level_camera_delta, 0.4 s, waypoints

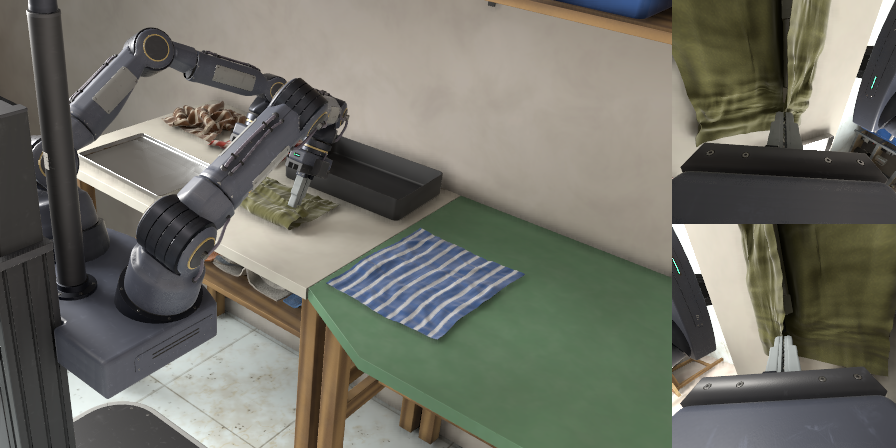R -38 877 1670, -29 89 -36, 57 46 68, 2. L -177 875 1787, -30 89 -36, -56 -46 -69, 2. Base. Camera 919, 3 49 87, 100 -7 0

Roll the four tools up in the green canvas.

R513502515496500503498 L512503515496500503498 B500500500
